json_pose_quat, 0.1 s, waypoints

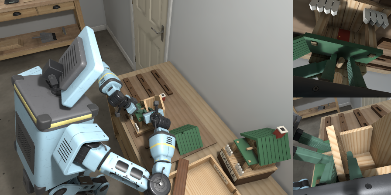R 481 -151 989, 26 84 -48, 96 -29 0, 22. L 457 -113 981, 62 -17 -76, 28 96 1, 24. Base. Camera -25 -730 1923, 45 52 -73, 75 -66 0
{"right": {"position": [0.481, -0.151, 0.989], "rotation": [0.303, -0.691, -0.511, -0.412], "gripper": 0.022}, "left": {"position": [0.457, -0.113, 0.981], "rotation": [0.340, 0.133, 0.930, -0.043], "gripper": 0.024}, "base": [0.000, 0.000, 0.000]}

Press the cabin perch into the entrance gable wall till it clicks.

{"right": {"position": [0.480, -0.147, 0.990], "rotation": [0.308, -0.689, -0.511, -0.411], "gripper": 0.028}, "left": {"position": [0.457, -0.115, 0.982], "rotation": [0.337, 0.132, 0.931, -0.049], "gripper": 0.026}}
